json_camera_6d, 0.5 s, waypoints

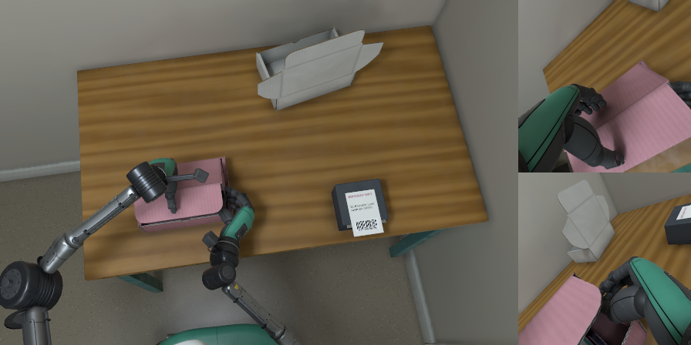R -82 52 1238, -42 -63 65, 88 -44 15, 0, tips 15 39 124, 21 54 125, 4 52 125, -13 49 121, -27 49 110. L -203 44 1173, 5 57 82, 12 81 -58, 79, tips 15 0 124, 21 -93 125, 4 -94 125, -12 -94 122, -27 -95 107. Base. Camera 2111, 0 -31 -95
{"right": {"position": [-0.082, 0.052, 1.238], "rotation": [-0.194, -0.641, -0.742, 0.885, -0.442, 0.150], "gripper": 0.000, "thumb": [0.015, 0.039, 0.124], "index": [0.021, 0.054, 0.125], "middle": [0.004, 0.052, 0.125], "ring": [-0.013, 0.049, 0.121], "little": [-0.027, 0.049, 0.110]}, "left": {"position": [-0.203, 0.044, 1.173], "rotation": [0.992, -0.123, 0.030, 0.118, 0.809, -0.576], "gripper": 0.079, "thumb": [0.015, 0.000, 0.124], "index": [0.021, -0.093, 0.125], "middle": [0.004, -0.094, 0.125], "ring": [-0.012, -0.094, 0.122], "little": [-0.027, -0.095, 0.107]}, "base": [0.000, 0.000, 0.000]}

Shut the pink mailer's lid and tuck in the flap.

{"right": {"position": [-0.082, 0.052, 1.239], "rotation": [-0.195, -0.643, -0.741, 0.884, -0.443, 0.151], "gripper": 0.000, "thumb": [0.015, 0.042, 0.123], "index": [0.021, 0.052, 0.124], "middle": [0.004, 0.052, 0.125], "ring": [-0.013, 0.049, 0.121], "little": [-0.027, 0.050, 0.110]}, "left": {"position": [-0.205, 0.052, 1.176], "rotation": [0.989, -0.142, 0.032, 0.135, 0.814, -0.565], "gripper": 0.079, "thumb": [0.015, 0.001, 0.124], "index": [0.021, -0.093, 0.125], "middle": [0.004, -0.094, 0.125], "ring": [-0.012, -0.094, 0.122], "little": [-0.027, -0.096, 0.107]}, "base": [0.000, 0.000, 0.000]}
